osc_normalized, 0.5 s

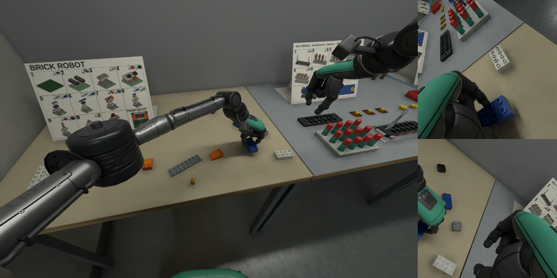R 489 -308 242, 0 -1 -100, 100 10 0, 15, tips 15 25 125, 15 68 125, 6 44 75, -10 40 67, -22 39 60. L 540 -182 40, 0 -1 -100, -16 99 -1, 14, tips 15 -27 124, 15 -67 125, 7 -44 67, -10 -40 60, -21 -39 54. Base. Head -2 40. Camera 124 -4 485, 71 -3 -71, -4 -100 0

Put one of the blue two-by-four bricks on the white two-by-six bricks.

[0.000, 0.000, 0.000, 0.000, 0.000, 0.000, 0.67, 0.000, 0.000, 0.000, 0.000, 0.000, 0.000, 0.000, 0.000, 0.000, 0.000, 0.000, 0.000, 0.000, 0.000, 0.000, -0.095, 0.568, 0.273, 0.000, 0.000, 0.009, 0.99, 0.000, 0.000, 0.000, 0.000, 0.000, 0.000, 0.001, -0.007, -0.024, 0.001, -0.008, -0.014, -0.002, -0.005, -0.007, 0.000, 0.000, 0.000, 0.000, 0.000]
